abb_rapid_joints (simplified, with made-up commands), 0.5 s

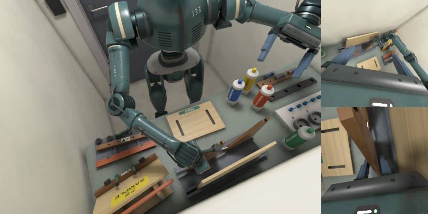R joints 65 14 -65 61 80 -82 -63, 548 -21 113, -9 39 -92, 97 22 0, 31. L joints 53 62 -10 126 -85 83 37, 420 216 442, 56 -58 -59, -44 -81 38, 110. Torso joints 484. Base. Camera 707 -159 842, -52 2 -86, 21 97 -10
T_ROB_R: MoveAbsJ [64.6,13.9,-64.8,61.3,80.5,-82.3,-62.7], v10, fine, tool0;
T_ROB_R: g_MoveTo 30.5;
T_ROB_L: MoveAbsJ [52.8,61.6,-10.4,126.1,-85.4,83.5,36.7], v10, fine, tool0;
T_ROB_L: g_MoveTo 110.0;
Set_torso [484.5];
Set_base [0.0,0.0,0.0];

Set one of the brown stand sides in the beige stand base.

T_ROB_R: MoveAbsJ [63.7,12.8,-65.2,60.1,79.6,-80.9,-63.2], v30, fine, tool0;
